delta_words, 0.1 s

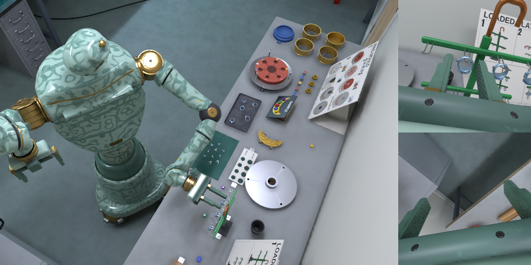R -495 1004 464, 0 100 0, 87 0 50, 110. L 96 1252 449, 87 3 -50, -50 0 -87, 35. Base. Camera 1454, 1 86 52, 100 -1 0

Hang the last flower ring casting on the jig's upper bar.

R right 0 L left 13 away 8 tipaway 0 B500500500
